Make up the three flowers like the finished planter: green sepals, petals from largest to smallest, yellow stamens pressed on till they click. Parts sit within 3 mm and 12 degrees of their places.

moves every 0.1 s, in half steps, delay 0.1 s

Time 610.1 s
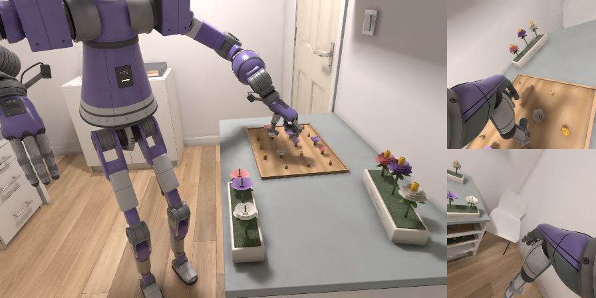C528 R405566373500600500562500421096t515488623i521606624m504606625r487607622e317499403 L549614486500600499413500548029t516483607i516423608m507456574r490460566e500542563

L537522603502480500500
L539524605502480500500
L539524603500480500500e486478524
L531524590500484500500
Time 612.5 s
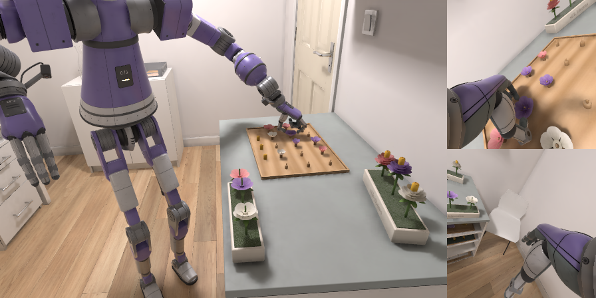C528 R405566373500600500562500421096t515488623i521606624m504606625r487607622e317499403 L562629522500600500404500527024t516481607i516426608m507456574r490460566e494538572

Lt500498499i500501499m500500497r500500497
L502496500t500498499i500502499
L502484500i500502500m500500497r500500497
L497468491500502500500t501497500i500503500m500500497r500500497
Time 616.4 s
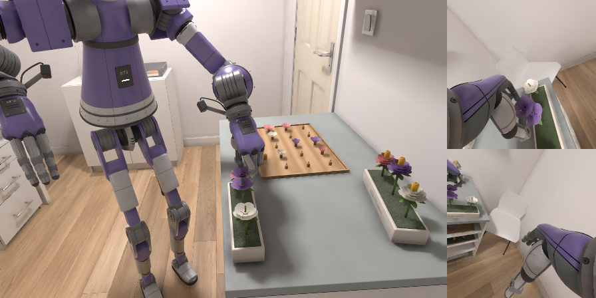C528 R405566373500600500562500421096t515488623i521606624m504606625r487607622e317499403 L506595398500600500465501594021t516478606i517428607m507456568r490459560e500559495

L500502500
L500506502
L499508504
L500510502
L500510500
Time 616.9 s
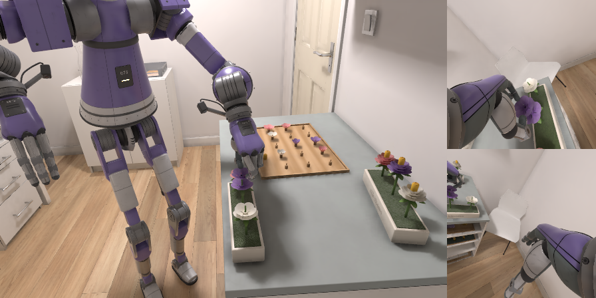C528 R405566373500600500562500421096t515488623i521606624m504606625r487607622e317499403 L506597399500600500465501594021t516478606i517428607m507456568r490459560e500560496

L500512500
L500512500
L500512500
L500512500
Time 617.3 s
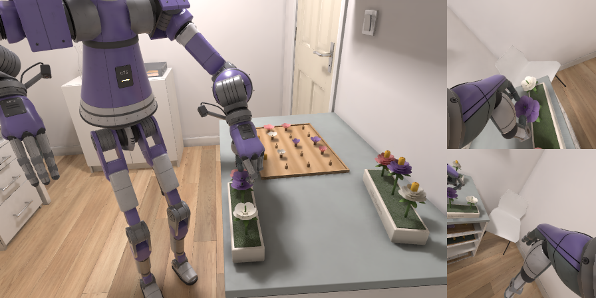C528 R405566373500600500562500421096t515488623i521606624m504606625r487607622e317499403 L506599399500600500465500594021t516478606i517428607m507456568r490459560e499560496

L500512500
L500512500
L500512500
L500508500
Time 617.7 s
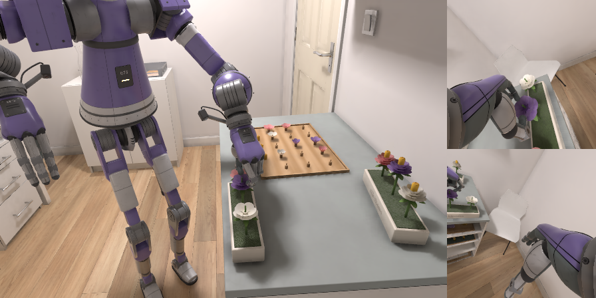C528 R405566373500600500562500421096t515488623i521606624m504606625r487607622e317499403 L506602399500600500465500594021t516478606i517428607m507456568r490459560e499561496

hold
hold
Lt501498500
Lt500499500i500501500
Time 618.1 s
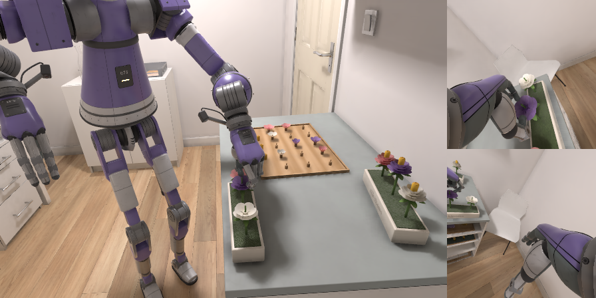C528 R405566373500600500562500421096t515488623i521606624m504606625r487607622e317499403 L506602399500600500465501594021t516478606i517428607m507456568r490459560e498561496

Lt500501500i500499500
hold
Lt500502500i500498500
Lt499503500i499497500
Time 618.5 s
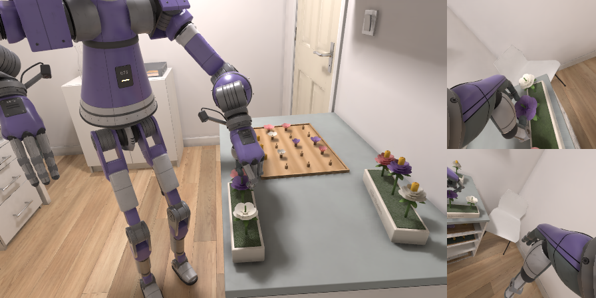C528 R405566373500600500562500421096t515488623i521606624m504606625r487607622e317499403 L506602399500600500465500594022t516479606i517427607m507456568r490459560e498561496

Lt499504500i499496500m500500503r500501503
Lt500503500m500500505r500501504
Lr500500505
Lt501501500i500499500m500500503
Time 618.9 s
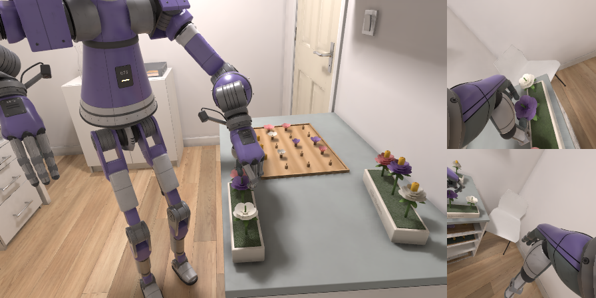C528 R405566373500600500562500421096t515488623i521606624m504606625r487607622e317499403 L506602399500600500465500594028t515483606i516423607m507456571r490460563e498561496

L500498500r500500502
L502486502m499500501
L503472509
L507470531500492502500m500500501
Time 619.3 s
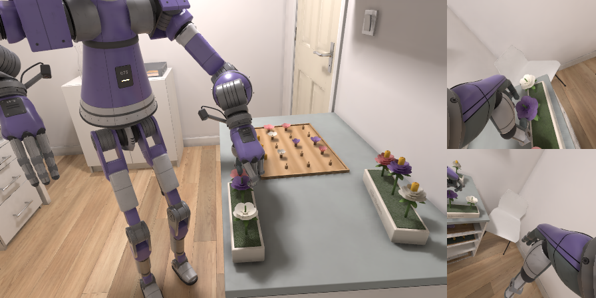C528 R405566373500600500562500421096t515488623i521606624m504606625r487607622e317499403 L507600399500600500465501594028t516483607i516423607m506456573r490460566e499561497

L515478563500480502500
L521494590500472500500
L523510603502470500500
L524518607502470500500
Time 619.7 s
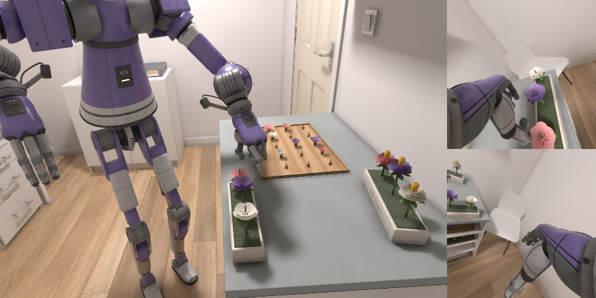C528 R405566373500600500562500421096t515488623i521606624m504606625r487607622e317499403 L510597413500600499452501588028t516483607i516423607m506456574r490460566e501562507

L526520609502468500500
L526522607500468500500e498492597
Re502492498 L526522607500468500500e496484594
L525522605502470500500e493480590
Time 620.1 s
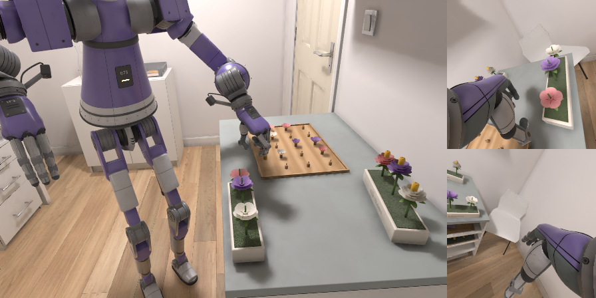C528 R405566373500600500562500421096t515488623i521606624m504606625r487607622e317499403 L515601433500600499435500576028t516483607i516423607m506456574r490460566e500562528

L523522605502470500500e489476587
L525522605502468500500e489470585
L526520607500468500500
L525520605500470500500
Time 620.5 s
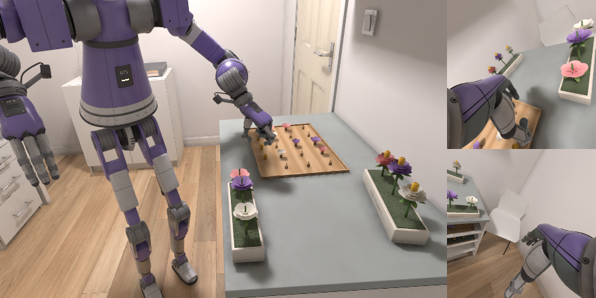C528 R405566373500600500562500421096t515488623i521606624m504606625r487607622e317498403 L521606459500600499418500557028t516483607i516423607m506456574r490460566e498557547

L524522607502468500500
L526522607502468500500
L525520605502470500500
L524522607502468498500
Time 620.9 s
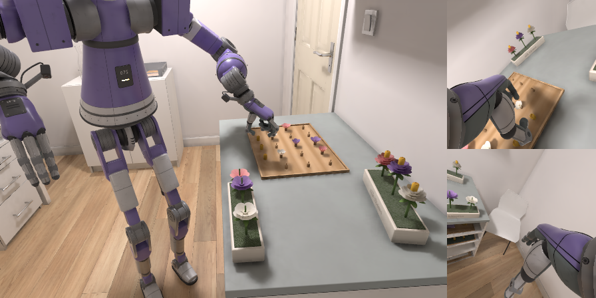C528 R405566373500600500562500421096t515488623i521606624m504606625r487607622e317498403 L526610481499600499407500537028t516483607i516423607m506456574r490460566e495548563

L524522609500468498500
L524522609500468500500e471462546
L524522607502468500500
L526522607502468500500
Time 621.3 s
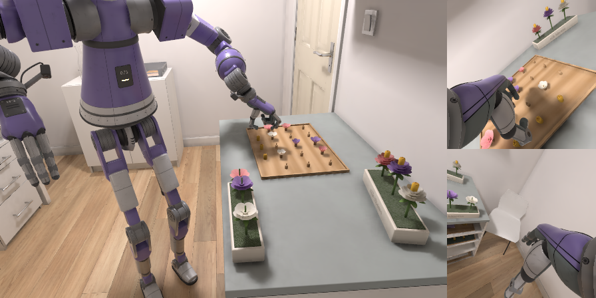C528 R405566373500600500562500421096t515488623i521606624m504606625r487607622e317498403 L532614504500600499401500514028t516483607i516423607m506456574r490460566e490538575

L524522607502468500500
L524522607502470500500e457490528
L524522607500470500500e460492522
L521524590500474498500e469496516
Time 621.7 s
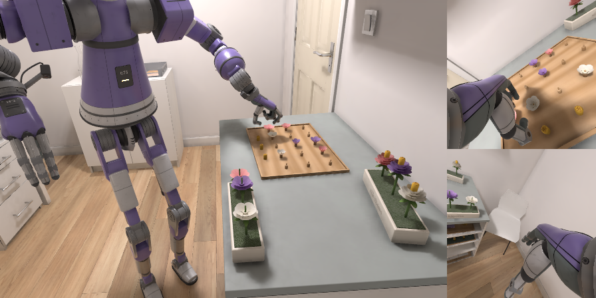C528 R405566373500600500562500421096t515488623i521606624m504606625r487607622e317498403 L537619527499600500400499491028t516483607i516423607m506456574r490460566e481535582

L514524567502478498500
L510520542502486500500
L505516521
L501510506
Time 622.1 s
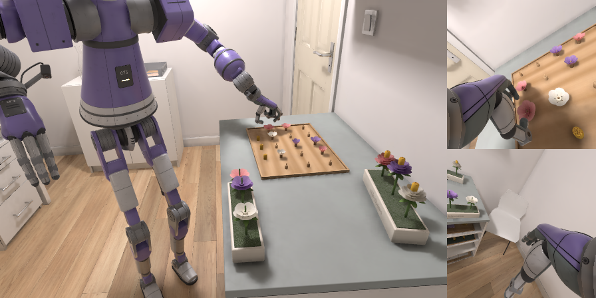C528 R405566373500600500562500421096t515488623i521606624m504606625r487607622e317498403 L540624540500600500403499477028t516483607i516423607m506456574r490460566e476535584

hold
hold
hold
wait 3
L502510502500498500500
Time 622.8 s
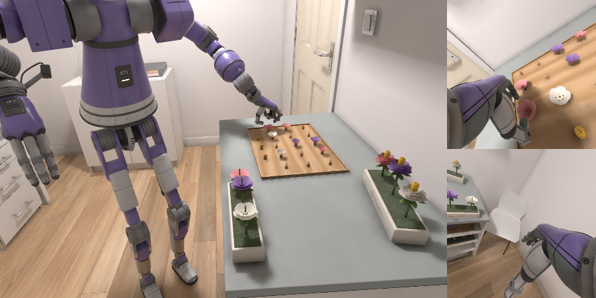C528 R405566373500600500562500421096t515488623i521606624m504606625r487607622e317498403 L540624540500600500403500478028t516483607i516423607m506456574r490460566e475536584

L502522502
L500522502
L500514502
L500506500
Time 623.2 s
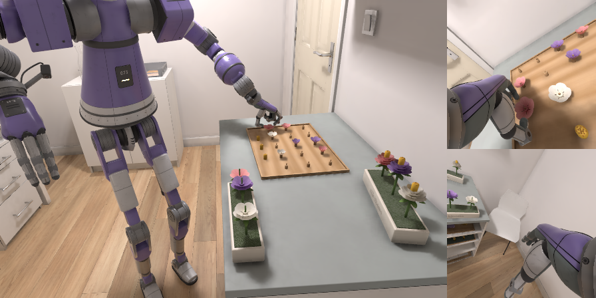C528 R405566373500600500562500421096t515488623i521606624m504606625r487607622e317498403 L540628541500600500403499477028t516483607i516423607m506456574r490460566e475538583

hold
hold
Lt500497500i500503500
Lt501495500i501508500
hold
